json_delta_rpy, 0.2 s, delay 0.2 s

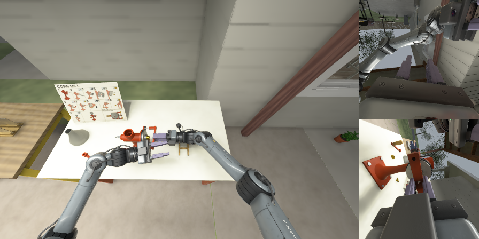R 467 211 191, -21 98 -2, -1 2 100, 22. L 386 115 293, 40 -92 1, 90 39 17, 40. Base. Camera 227 15 830, 52 12 -85, 22 -98 0

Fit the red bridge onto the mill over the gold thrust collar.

{"right": {"position": {"x": -1.6, "y": 7.7, "z": 0.0}, "grip": 0.00}}
